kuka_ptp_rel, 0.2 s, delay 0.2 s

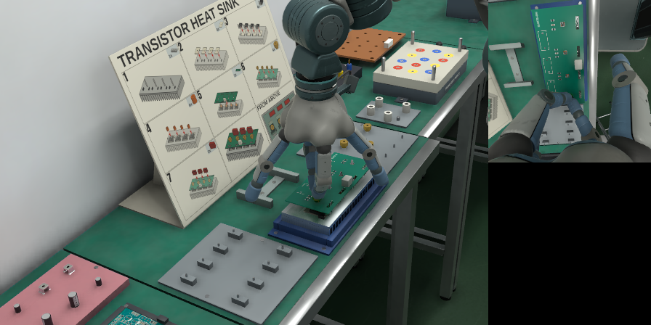R joints 18 -82 22 92 0 66 -72, 396 316 84, 0 0 -100, -71 70 0, 0, tips 0 -7 157, 101 0 154, 0 7 157, -101 0 154. Torso joints 489. Camera -91 1048 659, 56 -65 -51, -78 -62 -6

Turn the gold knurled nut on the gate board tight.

PTP_REL {A1 -1.02, A2 0.94, A3 -0.73, A4 1.07, A5 0.11, A6 -0.30, A7 24.15}
